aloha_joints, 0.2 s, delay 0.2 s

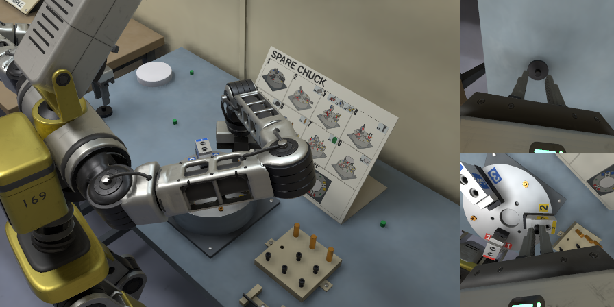R joints 107 37 -107 114 -80 79 -160, 387 -118 155, 0 0 -100, 82 -58 0, 10. L joints 100 104 -115 119 -100 78 -154, 272 455 58, 0 0 -100, 16 -99 0, 34. Torso joints 416. Base. Camera -145 -853 1032, 41 61 -68, 82 -57 -1
[1.744, 1.814, -2.011, 2.076, -1.745, 1.359, -2.687, 0.31, 1.866, 0.641, -1.862, 1.988, -1.401, 1.378, -2.799, 0.09, 0.416, 0.000, 0.000, 0.000]

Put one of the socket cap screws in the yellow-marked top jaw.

[1.744, 1.814, -2.011, 2.076, -1.745, 1.358, -2.687, 0.31, 1.844, 0.638, -1.874, 1.989, -1.427, 1.361, -2.793, 0.00, 0.416, 0.000, 0.000, 0.000]
